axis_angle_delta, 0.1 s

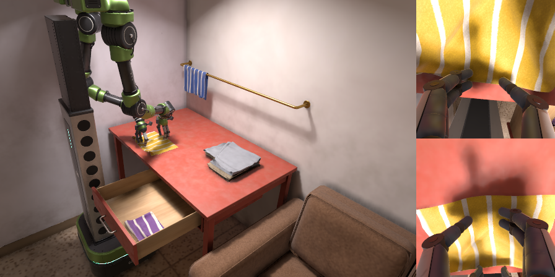R 405 32 817, 0 0 -100, 9 -100 0, 46, tips 0 -32 145, 12 31 147, -12 31 147. L 247 16 817, 0 0 -100, 9 -100 0, 45, tips 0 32 146, 12 -31 147, -12 -31 147. Base. Camera -394 -1556 1747, 53 70 -47, 81 -58 4

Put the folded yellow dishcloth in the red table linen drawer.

right position: 0.0 0.0 -1.5; rotation: 0.25 -0.57 0.78 0.1; gripper: 4.6; thumb: 0.0 0.0 0.0; index: 0.0 -0.1 0.0; middle: 0.0 -0.1 0.0
left position: 0.1 0.0 -1.4; rotation: -0.05 0.31 0.95 0.5; gripper: 4.6; thumb: 0.0 0.0 0.0; index: 0.0 0.1 0.0; middle: 0.0 0.1 0.0
base: 0.0 0.0 0.0
